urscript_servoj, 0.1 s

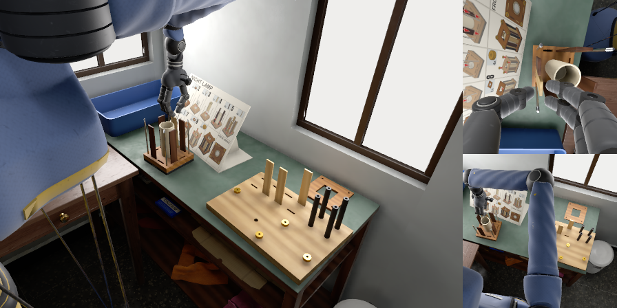R joints 92 -2 -118 79 -63 10 1, 738 190 975, -7 1 -100, -99 14 7, 18, tips 0 -21 177, 15 20 178, -15 19 178. Torso joints 917. Camera -178 -670 1611, 70 44 -56, 56 -83 5
servoj([1.6024, -0.0366, -2.0532, 1.3844, -1.0938, 0.1821, 0.0137])
rq_move(225)
set_thumb([0.000, -0.021, 0.177])
set_index([0.015, 0.020, 0.178])
set_middle([-0.015, 0.019, 0.178])
set_torso([0.917])

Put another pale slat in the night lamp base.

servoj([1.6552, 0.0245, -2.0216, 1.4689, -1.1263, 0.1956, 0.0261])
rq_move(226)
